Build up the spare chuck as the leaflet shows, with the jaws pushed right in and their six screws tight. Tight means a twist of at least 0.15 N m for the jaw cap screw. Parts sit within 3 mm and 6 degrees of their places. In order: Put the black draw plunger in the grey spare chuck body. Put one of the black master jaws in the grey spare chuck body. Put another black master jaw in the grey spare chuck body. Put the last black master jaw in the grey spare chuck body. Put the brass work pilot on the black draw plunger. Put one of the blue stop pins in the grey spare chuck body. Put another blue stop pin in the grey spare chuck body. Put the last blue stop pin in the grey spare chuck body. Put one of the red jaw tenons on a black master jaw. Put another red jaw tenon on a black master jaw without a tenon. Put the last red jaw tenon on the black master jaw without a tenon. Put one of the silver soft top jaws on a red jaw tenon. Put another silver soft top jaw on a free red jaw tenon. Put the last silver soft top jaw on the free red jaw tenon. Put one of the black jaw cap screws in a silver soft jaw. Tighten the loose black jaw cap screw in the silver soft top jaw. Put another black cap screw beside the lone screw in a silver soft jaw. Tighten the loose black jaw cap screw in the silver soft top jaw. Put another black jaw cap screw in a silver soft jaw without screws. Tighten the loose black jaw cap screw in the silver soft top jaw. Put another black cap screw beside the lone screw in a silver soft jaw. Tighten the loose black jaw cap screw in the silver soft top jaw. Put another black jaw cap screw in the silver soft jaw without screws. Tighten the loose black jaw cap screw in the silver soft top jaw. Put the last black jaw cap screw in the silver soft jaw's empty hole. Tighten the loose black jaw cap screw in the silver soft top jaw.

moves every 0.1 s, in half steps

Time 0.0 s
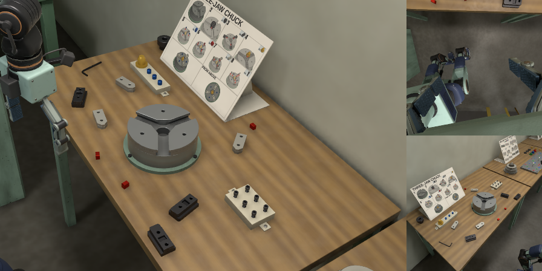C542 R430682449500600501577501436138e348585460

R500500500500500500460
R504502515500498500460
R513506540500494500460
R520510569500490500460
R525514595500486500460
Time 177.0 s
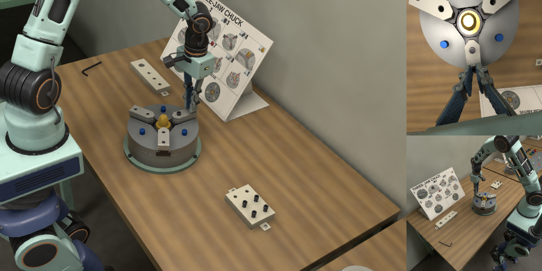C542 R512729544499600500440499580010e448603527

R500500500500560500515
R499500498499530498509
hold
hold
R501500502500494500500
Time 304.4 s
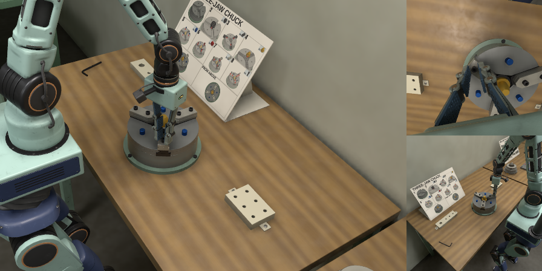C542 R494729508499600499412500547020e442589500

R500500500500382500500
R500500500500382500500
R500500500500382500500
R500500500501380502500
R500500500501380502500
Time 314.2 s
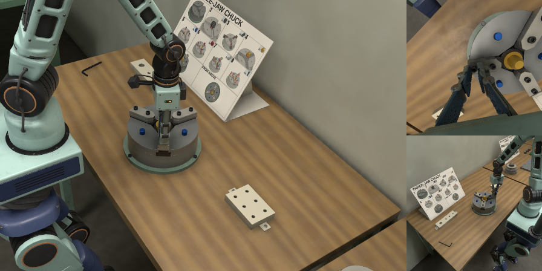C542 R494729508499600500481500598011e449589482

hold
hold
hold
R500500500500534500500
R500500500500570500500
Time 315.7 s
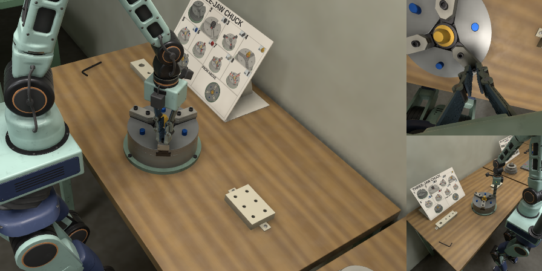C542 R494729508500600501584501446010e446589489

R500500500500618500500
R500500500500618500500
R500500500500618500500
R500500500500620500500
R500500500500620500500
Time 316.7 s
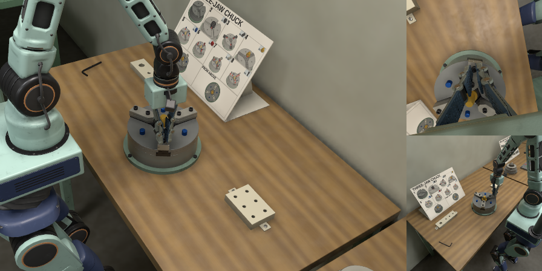C542 R494730508500600500406500466010e443589497

R498500501500618500500
R498500501500620500500
R498500501500618500500
R498500501500620500500
R498500501500620500500
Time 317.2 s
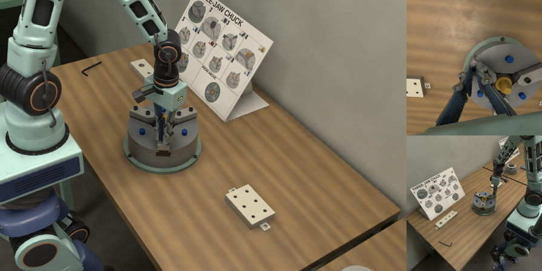C542 R494730508499600500429500570010e442590502

R498500501500614500500
R500500500500588500500
R500500500500558500514
R500500500500530500509
hold
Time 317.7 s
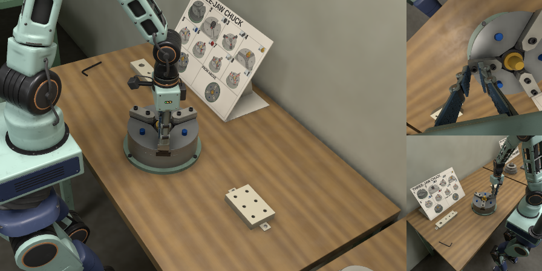C542 R494730508499600500481500598020e440590506

hold
R500500500500494500500
R500500500500466500500
R500500500500434500500
R501500498500406500500
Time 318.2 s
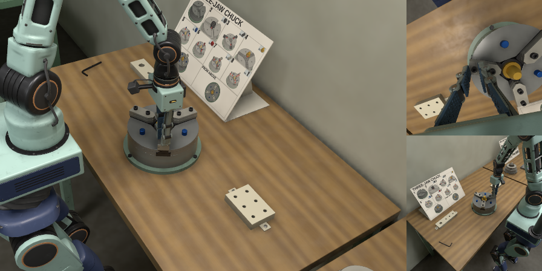C542 R494730508499600500449500586020e441590504

R500500500500388500500
R500498500500384500500
R500500500500382500500
R500500500500382500500
R500500500500382500500
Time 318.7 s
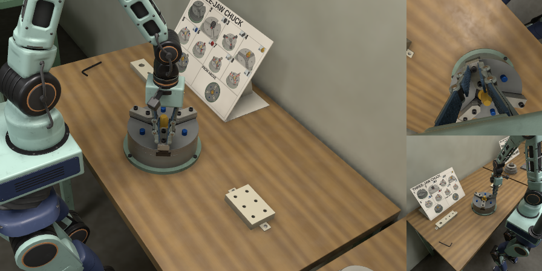C542 R494730508500600499400500493020e443589499

R502500499500382500500
R502500499500382500500
R501500502500382500500
R500500500500382500500
R500500500500380500500
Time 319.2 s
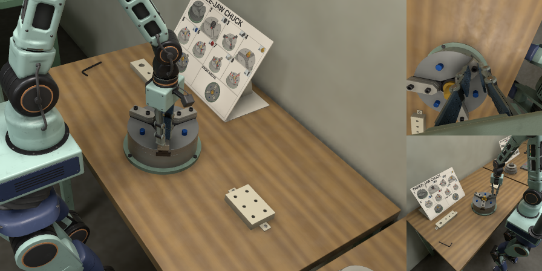C542 R494730508501600500462500408020e444589495

R500500500501380502500
R500500500500380500500
R500500500500380500500
R498500501500382500500
R501500502500382500500
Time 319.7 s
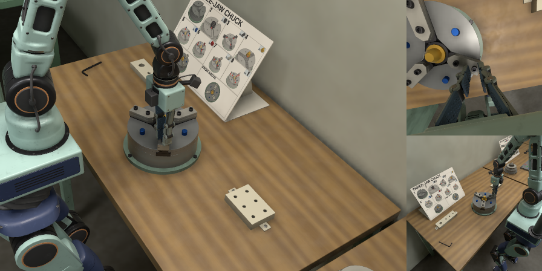C542 R494730508500600501567501426020e445589491

R500500500500382500500
R498500501500382500500
R498500501500382500500
R500500500500380500500
R500500500500380500500
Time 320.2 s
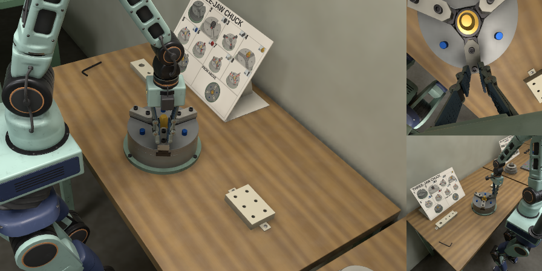C542 R494730508499600501596501528020e447589487

R500500500500382500500
R500500500500382500500
R500500500500382500500
R500500500500382500500
R499500498500386500500
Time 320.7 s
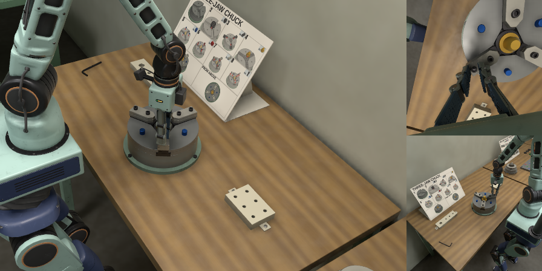C542 R494730508499600500518500598020e448589484

R499500498500410500500
R500500500500442500480
R500500500500472500500
hold
hold
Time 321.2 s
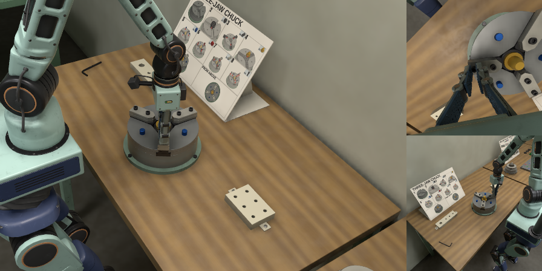C542 R494730508499600499480500598011e449589482

R500500500500500500500
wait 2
R500500500500534500500
R500500500500568500500
R500500500500594500500
R500500500500608500500
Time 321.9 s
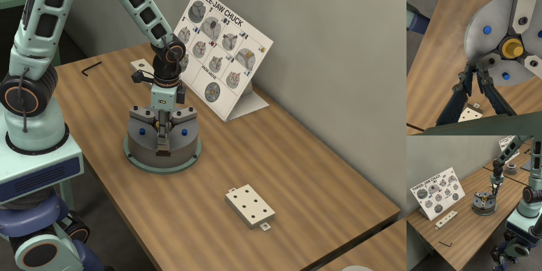C542 R494730508499600500524500597010e449589483

R500500500500612500500
R500500500500616500500
R500500500500618500500
R500500500500616500500
R500500500500616500500
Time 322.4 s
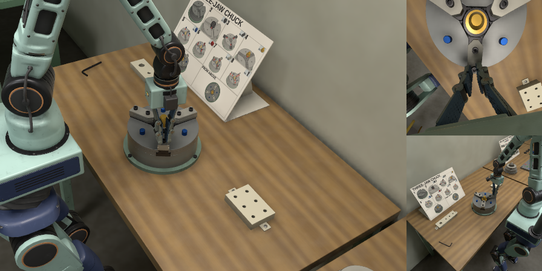C542 R494730508499600501597501524010e447589487

R500500500500614500500
R500500500500616500500
R500500500500616500500
R500500500500616500500
R500500500500616500500
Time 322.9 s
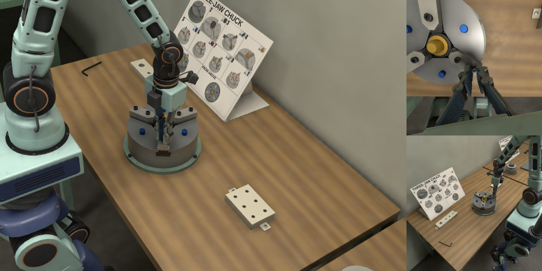C542 R494730508500600501567501426010e445589491

R500500500500618500500
R500500500500618500500
R500500500500616500500
R498500501500614500500
R498500501500616500500
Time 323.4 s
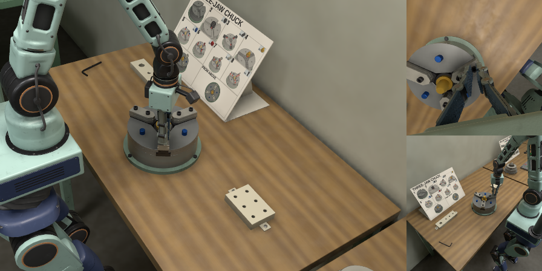C542 R494730508500600500465500406010e444589494

R498500501500616500500
R498500501500616500500
R498500501500616500500
R498500501500616500500
R498500501500618500500
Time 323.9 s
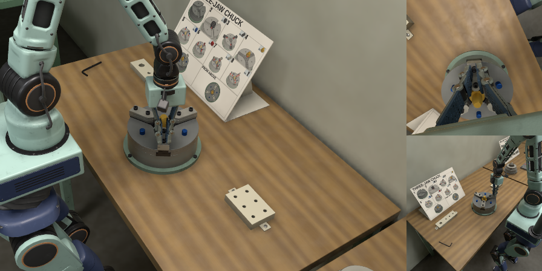C542 R494730508500600499401500488010e443589499

R498500501500614500500
R498500501500612500500
R500500500500602500500
R500500500500588500500
R500500500500568500500
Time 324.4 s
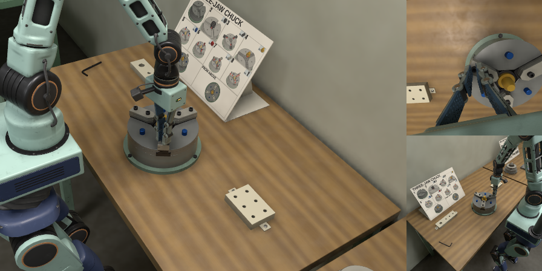C542 R494730508499600500435500576010e442590504

R500500500500550500500
R500500500500534500500
R500500500500526500500
R500500500500520500500
R500500500499516498500
